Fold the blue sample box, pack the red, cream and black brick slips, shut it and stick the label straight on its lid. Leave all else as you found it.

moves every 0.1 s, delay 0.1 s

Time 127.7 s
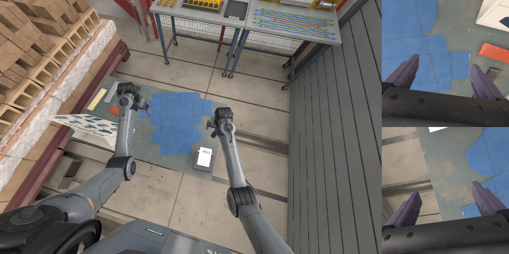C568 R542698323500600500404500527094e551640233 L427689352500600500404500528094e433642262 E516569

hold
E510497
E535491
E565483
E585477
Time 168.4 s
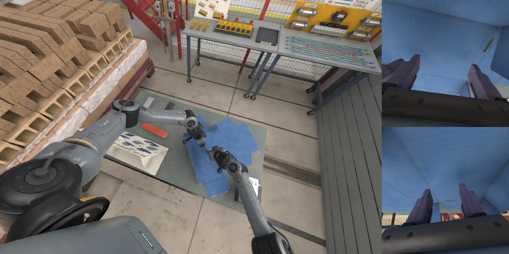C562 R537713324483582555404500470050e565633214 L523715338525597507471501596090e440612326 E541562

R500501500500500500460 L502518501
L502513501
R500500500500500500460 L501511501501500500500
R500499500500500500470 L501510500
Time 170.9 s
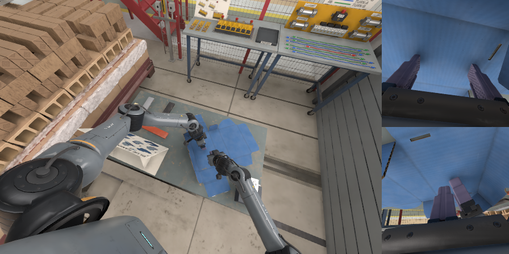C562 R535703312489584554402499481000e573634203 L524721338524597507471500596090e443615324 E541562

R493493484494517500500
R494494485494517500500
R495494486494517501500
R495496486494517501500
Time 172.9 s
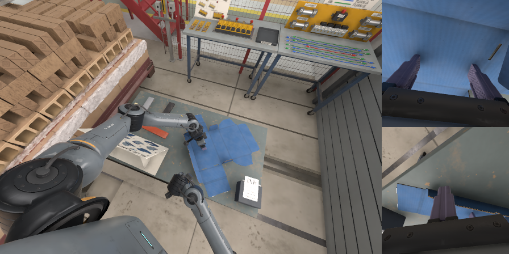C562 R502705274522596518427504568000e544648193 L524721338524597507471500596090e443615324 E541562

R537521509e517495503
R537509508
R533500505
R534496506
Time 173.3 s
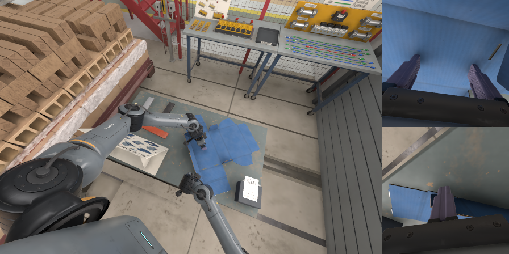C562 R514715276522596518427504568000e551647194 L524721338525597507471500596090e443615323 E541562

R530488510
R524489515
R516493520
R508499525500500499500
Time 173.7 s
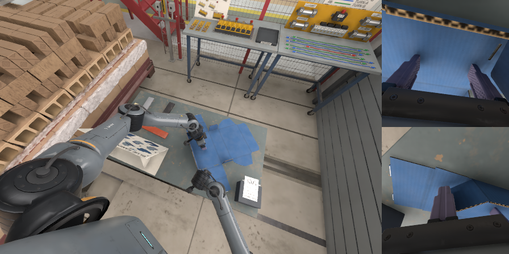C562 R527712281521596517427504568000e553647192 L524721339525597507471500596090e443615324 E541562

R502505527501500500500
R497510528503499503500
R495513529505498507500
R493514530505498512500e496493520
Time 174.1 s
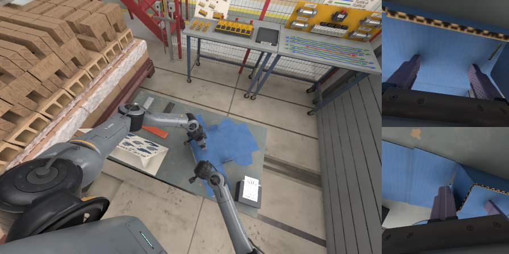C562 R528715295518596520426500567000e551643204 L524721338525597507471500596090e443615323 E541562

R489513528502499515500e489493522
R483511518496500515500
R479509507491500513500
R483505501492500508500
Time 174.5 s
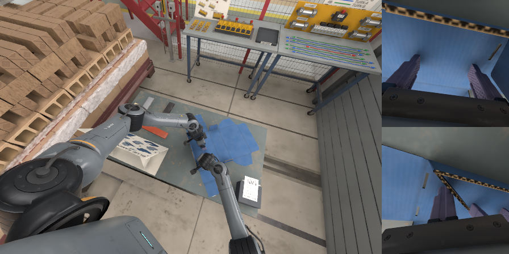C562 R522720305497598518427485567000e543639215 L524721338524597507471500596090e443615323 E541562

R491502499495500503500
R497501498
hold
hold
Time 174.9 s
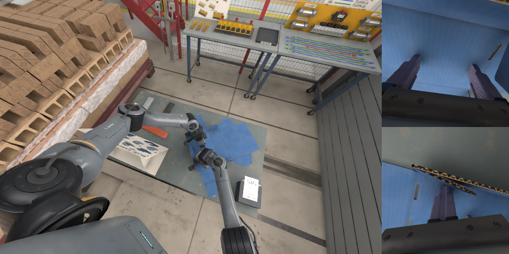C562 R519721305492599512428486568000e541638218 L524721338524597507471500596090e443615323 E541562

hold
R522494506
R544488513501502499500
R556486517505512495500
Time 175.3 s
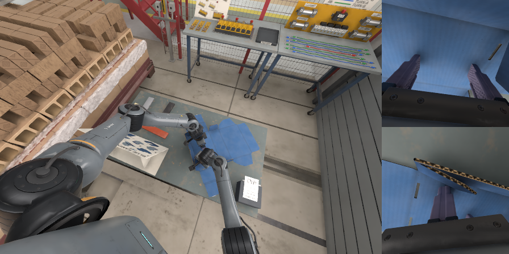C562 R525719307493599512428486568000e545636220 L524721339525597507471500596090e443615324 E541562

R553488516508522491500
R553489515510525489500
R555489516510520488500e525495496
R554494513505496488500
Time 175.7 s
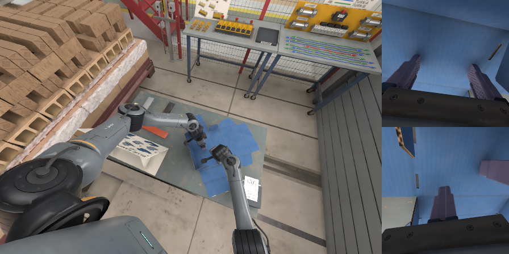C562 R546714314508597522447485583000e551637217 L524721338525597507471500596090e443615323 E541562

R552498510498471488500
R547500505493459490500
R538499499491455491500
R525499490490454492500
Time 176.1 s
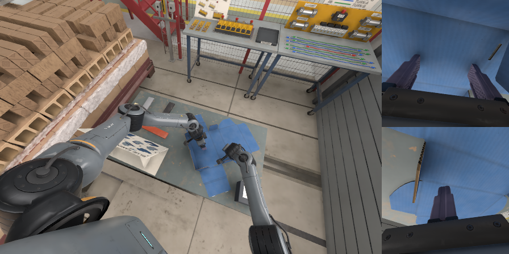C562 R568712318516595527422496562000e563628222 L524720338525597507471500596090e443615324 E541562

R515499481489454493500
R508499477488454493500e518484502
R505499476489457493500e516486501
R496498483493473496500
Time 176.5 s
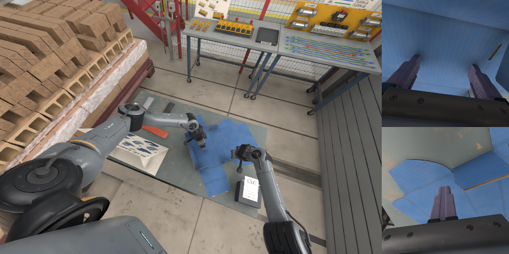C562 R577712311510597520402513487000e573619224 L524720338525597507471500596090e443615324 E541562

R487497490
R484493494
R488488495
R486485495500500499500
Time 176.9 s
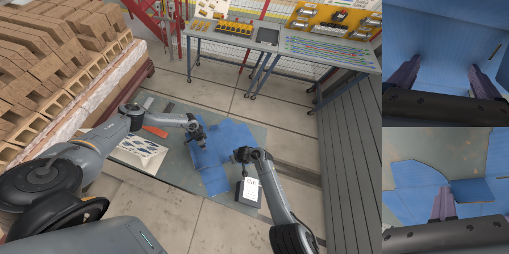C562 R572709306510598518405514471000e575620222 L524721338525597507471500596090e443615323 E541562

R482485495501500498500
R478486493501500496500
R475488492501500494500
R471492491502500493500
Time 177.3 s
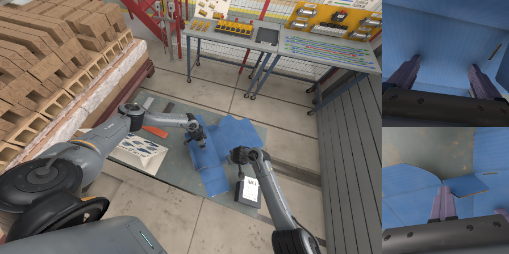C562 R566703305514597519406519472000e576621219 L524721338524597507471500596090e443615323 E541562

R472496491502500494500
R480500494501500497500
hold
hold
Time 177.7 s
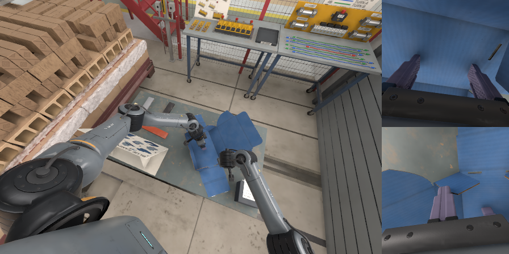C562 R557700302524595522408529473000e573625218 L524721338524597507471500596090e443615323 E541562

hold
R491502495
R484502493
R479504493500501498500
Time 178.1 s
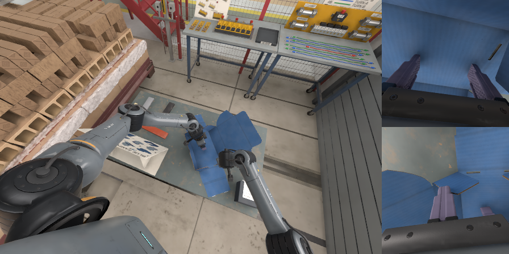C562 R555700301523595522408529472000e572626218 L524721338524597507471500596090e443615323 E541562

R479506493501501496500
R479509493501500495500
R481512493501500495500
R482514493501500496500
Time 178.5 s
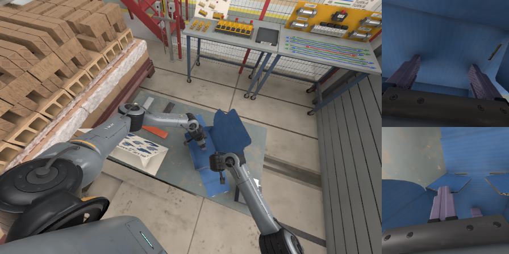C562 R547701299529593523410535474000e569628218 L524721338524597507471500596090e443615323 E541562

R485514493501500497500
R491510495
R498506497
hold
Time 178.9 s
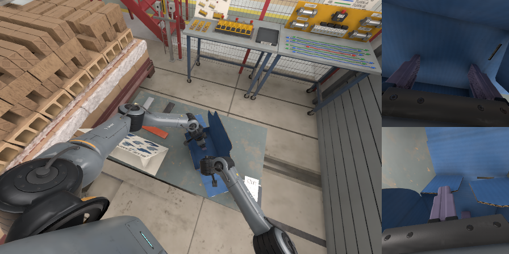C562 R541705298534591525412540474000e566629218 L524721338525597507471500596090e443615323 E541562

hold
L500488498500500500468e495492505
L500468499e489484511
L501454502e486479513
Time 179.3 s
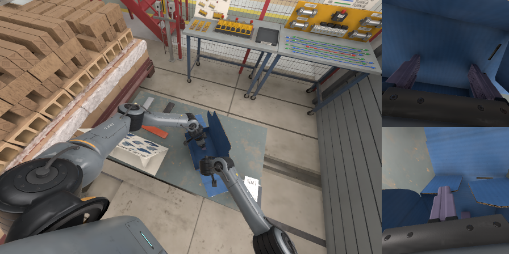C562 R541705297533591525412539474000e566629218 L524716338524597507471500596090e441611326 E541562

L499453504501500499500
L496461512502501494500
L492471521503500489500
L488483526503500487500
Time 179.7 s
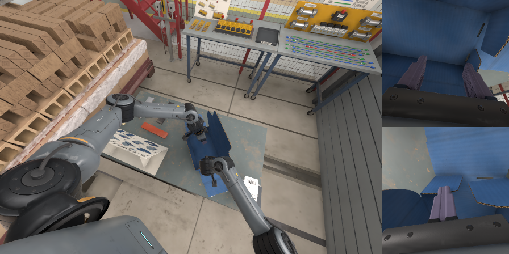C562 R541705297533591525412539474000e566629218 L523698342531595510472500596058e429604330 E541562

L489493528504500485500
L489505528504500485500
L488517523504500487500
L490532513503500492500
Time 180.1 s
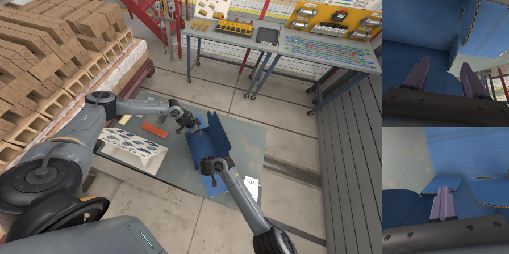C562 R541705297533591525412539474000e566629218 L518697354550586515471500596058e417604327 E541562

L493542503
L497541499e514518494
L498534499500500500500
L499522499
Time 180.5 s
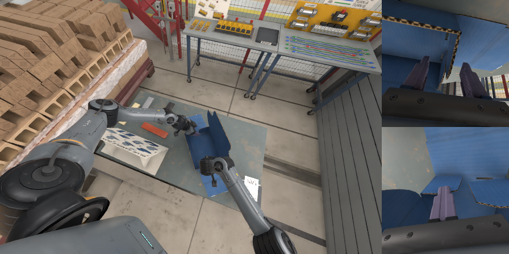C562 R541705297533591525412539474000e566629218 L515711356554583516471500596058e420609325 E541562

L501512499
L507506502
L513506504
L517507504
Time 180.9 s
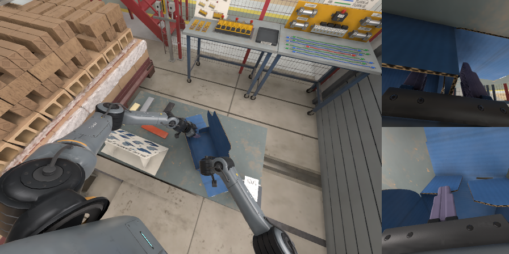C562 R541705297533591525412539474000e566629218 L516717356554583516471500596058e424613324 E541562

L516509503
L510507501
L504505500
hold
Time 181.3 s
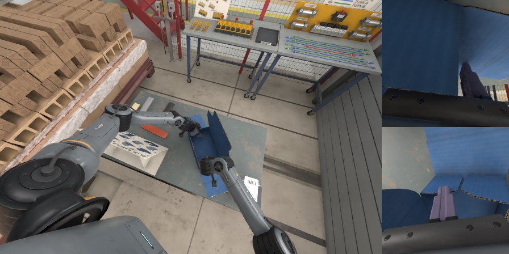C562 R541705297533591525412539474000e566629218 L523719358553583516471500596058e431615323 E541562

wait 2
L501504498500500499460
L501504498500500499460
L501504498500500499460
hold
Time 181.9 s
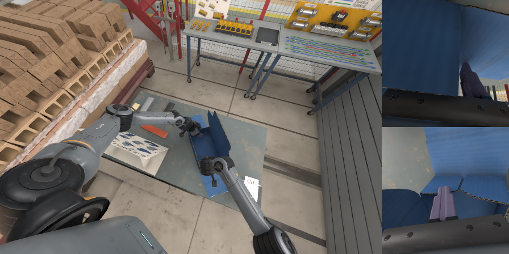C562 R541705298533591525412539474000e566629218 L523719359553584516471500596058e431615323 E541562

L502503498500500499460
L502503498500500499461
hold
hold
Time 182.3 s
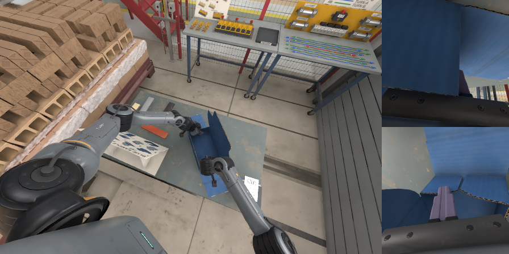C562 R541705298533591525412539474000e566629218 L523719359553584516471500596008e431615323 E541562

L500504498
L500504500500500499500
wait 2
R500501497500500501500
R497490490504499504500
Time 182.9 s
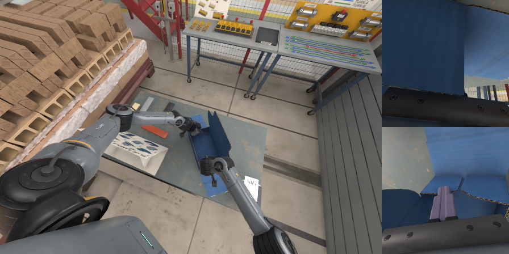C562 R541705297533591525412539474000e566629218 L523719358553583516472500596006e431615323 E541562

R494478482509498507500e527501472
R498480478513496510500e548487465
R502488477517494514500e563472459
R505492476518493516500
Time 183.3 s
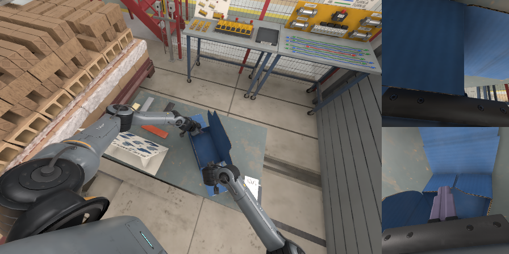C562 R539698290521589540409532475000e585625203 L523719358553583516471500596006e431615323 E541562

R503491475518492516500
R503490476519493516500e533478445
R504492484514496511500e516490459
R503496494506498504500
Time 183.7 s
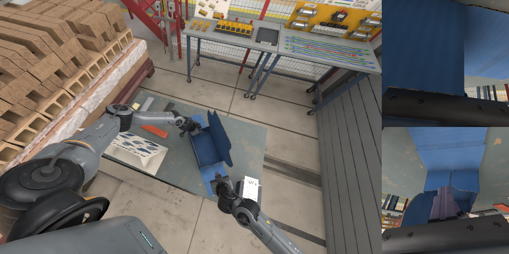C562 R541695280498579561406519472000e599616186 L523718358553583516471500596006e431615323 E541562

hold
hold
hold
hold
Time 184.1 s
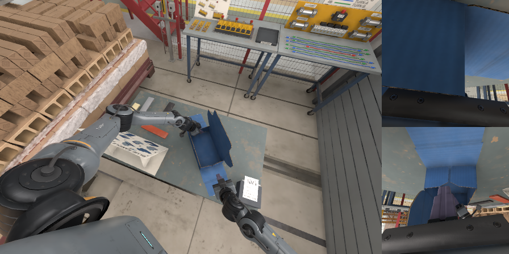C562 R541694279494576565406517472000e600615182 L524719359553583516471500596006e431615323 E541562

R507506480498515503540 L499505498
R514511460496530506540
R514514449495535507540e492512470
R515513452495535506540e492511477
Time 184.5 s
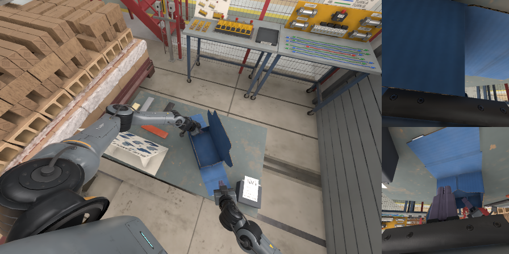C562 R546697265511579560401510506015e598619172 L524719359553583516471500596006e431615323 E541562

R513514460495535506540e489514484 L499506498
R510515468495535507535e485517490
R507515478495536507500
R505516485495535506500
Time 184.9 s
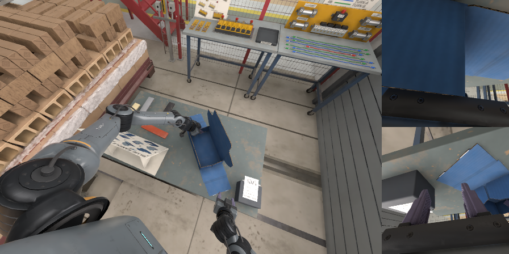C562 R551703251531585543417502556064e591626166 L523719359553583516471500596006e431615323 E541562

R503516491495535506500
R502517493495534507500
R500521494495533507500
R500525494495530505500
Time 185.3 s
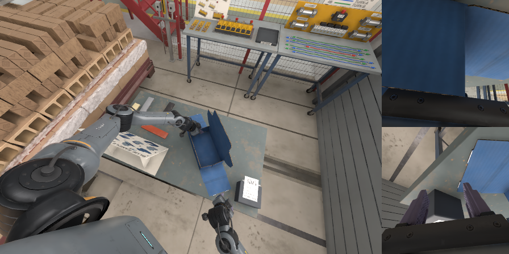C562 R552712248537591517456501590064e574640163 L523719359553583516471500596006e431615323 E541562

R500526497497518503500
R500524500499507501500
R498514506
R496504512
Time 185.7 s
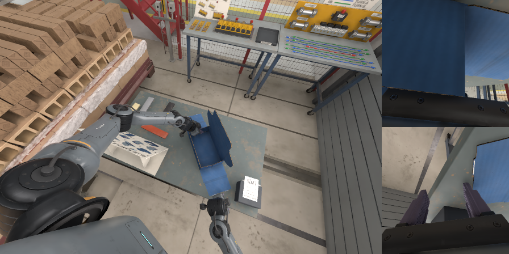C562 R551721248537593508473503596064e565644165 L523719359553583516471500596006e431615323 E541562

R497502510
R498500507
R498493507
R498486508
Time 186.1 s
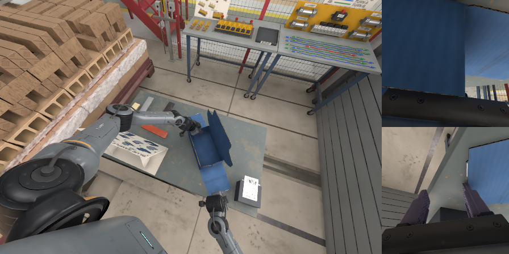C562 R551720250537593507472504596063e564645168 L523719359553583516471500596006e431615323 E541562

R498481508
R497481508
R496481511
R495482513
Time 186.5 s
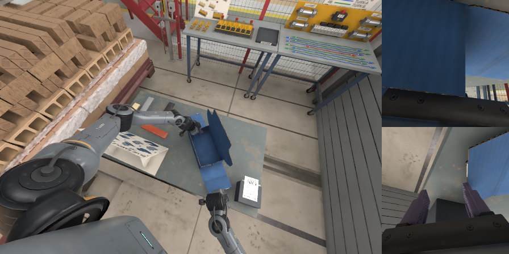C562 R550712253537593507472504596063e567644170 L523719360553583516471500596006e431615323 E541562

R494484515
R494487517
R493492521
R492499524
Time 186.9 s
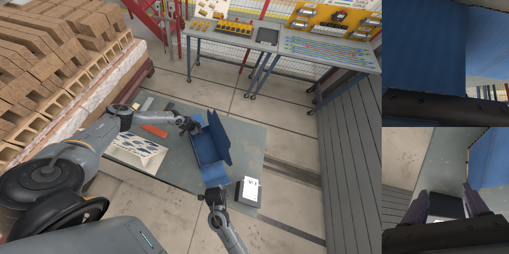C562 R548706260537593508472503596064e566644176 L523719360553583516472500596006e431615323 E541562

R492508522
R494513516
R497517510
R498520504
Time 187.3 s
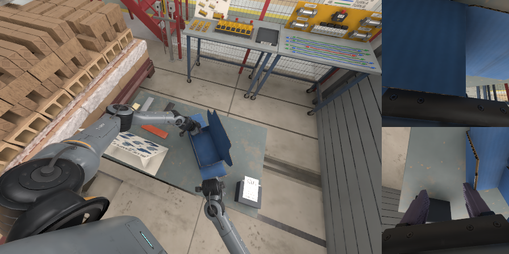C562 R545709269536593510472501596064e561646182 L523719359553583516471500596006e431615323 E541562

R500520497
R501517495
R499495504
R498475512500499500500
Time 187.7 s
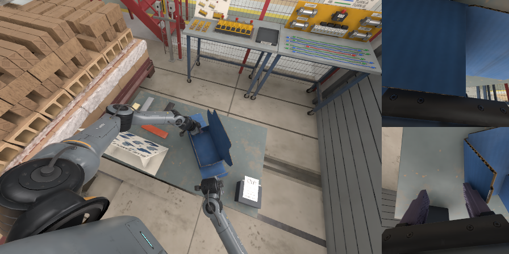C562 R545714269536593509472502596064e558647182 L523718360553583516471500596006e431615323 E541562

R496474518505498501500
R495479523510496503500
R494485527514494504500
R494492529517493505500
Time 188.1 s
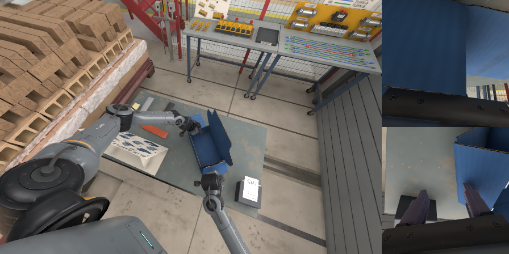C562 R543703279532592522467489594064e559646184 L523719359553583516471500596006e431615323 E541562

R494499529518493505500
R495503527516493505500e488505488
R496504521512495504500e491503494
R498505515507497502500e493502499
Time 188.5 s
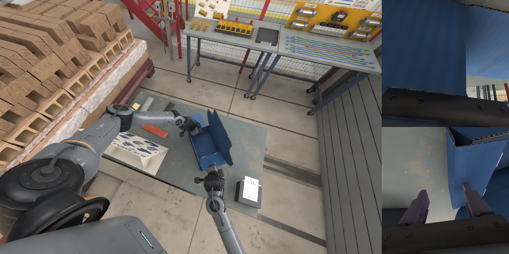C562 R540703291522587544460467585064e554648180 L523719359553583516471500596006e431615323 E541562

R499504507503499500500
R501503501
hold
hold
R502503503499500500486
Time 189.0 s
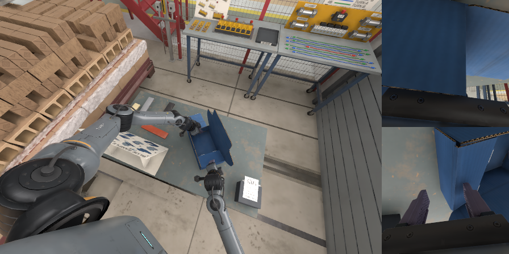C562 R539704294521585549459462583064e552649180 L523719359553583516471500596006e431615323 E541562

R502504508499499500500
R501503509498500499500
R499500510497501498500
R497497513493503497500
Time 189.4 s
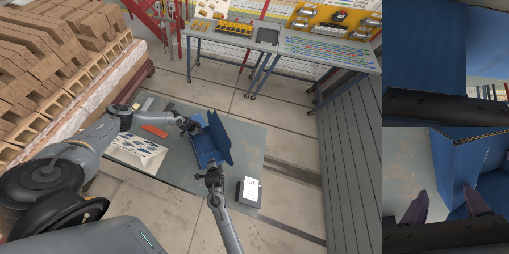C562 R539704298521585549458463583057e551649185 L523719360553583516471500596006e431615323 E541562

R496497513489504497500
R496497513489505497500
R496500509489504497500
R498504504491503497500
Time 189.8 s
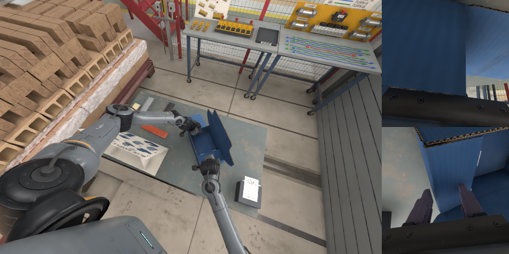C562 R538703304527590535462477590051e547645200 L523719359553583516471500596006e431615323 E541562

R499508501493503497500
R499513501494503495500
R499518500495503493500
R499521498495504490500
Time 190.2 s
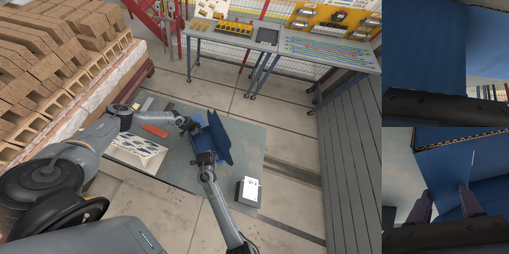C562 R538705305533591523465489593051e546643207 L523719360553583516471500596006e431615323 E541562

R500521497495504488500
R500513497497503492497
R500506498500501498508
hold
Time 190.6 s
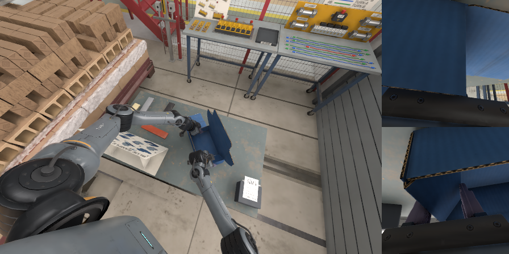C562 R538712304548587515470501595051e542639215 L523719360553583516471500596006e431615323 E541562

hold
R499502499500500500500
hold
hold
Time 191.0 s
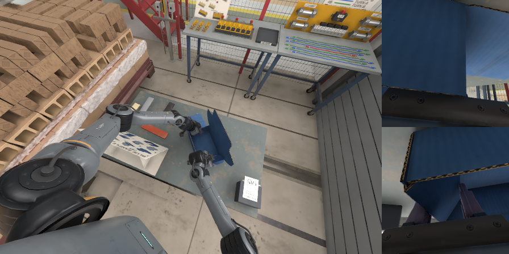C562 R538712304548587515470500595050e542639215 L523719360553583516471500596006e431615323 E541562

hold
R501503496498500500490
R503505493496500499490
R504506491495500498473
R504506490495500498500
